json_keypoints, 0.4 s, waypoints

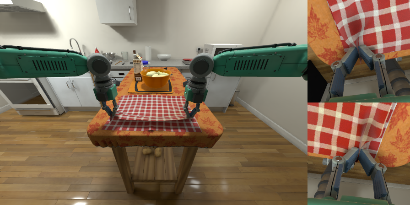R 501 -163 962, 0 0 -100, -4 -100 0, 3. L 516 196 961, 0 0 -100, -3 -100 0, 3. Base. Head 0 32. Camera 134 0 1255, 85 0 -53, 0 -100 0
{"right": {"points": [501.3, -163.9, 1082.1, 501.6, -151.9, 962.2, 500.7, -175.0, 962.1]}, "left": {"points": [515.4, 196.6, 1080.5, 515.6, 184.4, 960.6, 516.3, 207.8, 960.5]}, "base": [0.0, 0.0, 0.000], "head": [0.001, 0.550]}

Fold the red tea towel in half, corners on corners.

{"right": {"points": [498.6, -157.5, 1079.4, 498.8, -153.4, 959.1, 497.7, -173.3, 960.1]}, "left": {"points": [513.3, 190.9, 1077.6, 513.9, 186.8, 957.3, 514.6, 206.7, 958.3]}, "base": [0.1, 0.0, 0.000], "head": [0.004, 0.550]}
